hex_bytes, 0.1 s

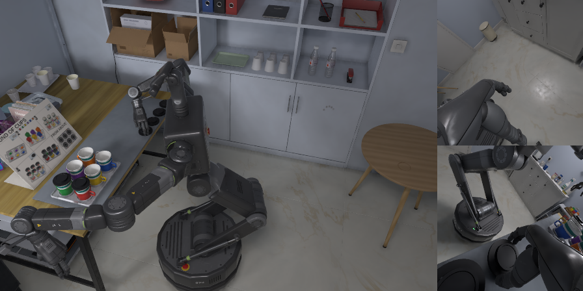R -458 1313 1644, 0 100 0, 30 0 -95, 75, tips 15 2 124, 24 91 126, 7 91 126, -10 40 66, -21 39 59. L -613 1152 654, -25 97 7, -85 -26 45, 93, tips 15 7 124, 24 -101 126, 6 -101 126, -10 -41 66, -22 -39 59. Base. Camera 2094, -1 66 75, 100 1 0

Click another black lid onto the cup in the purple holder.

8077FD8038008008006548008428008007C48008007C980080080080080080080080080080080080080007D800800800800800800800800800800800800800800800800800800
